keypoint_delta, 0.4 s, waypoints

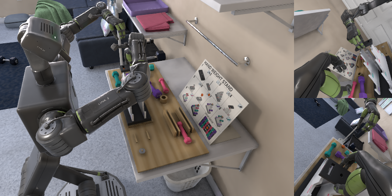R -95 639 998, 0 100 0, -30 0 95, 45, tips 15 16 124, 24 76 126, 6 76 125, -10 43 56, -22 42 51. L -171 594 1247, 32 88 -34, -61 47 64, 42, tips 15 -18 124, 24 -75 125, 6 -75 125, -10 -40 66, -21 -39 60. Base. Camera 953, 0 66 75, 100 1 0

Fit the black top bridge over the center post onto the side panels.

R500510500495499515504499487t505546483i498475493m499476491r500500500l500500501 L500500500503498497497502503t500500500i500500500m500500500r500500499l500500499 B500500500
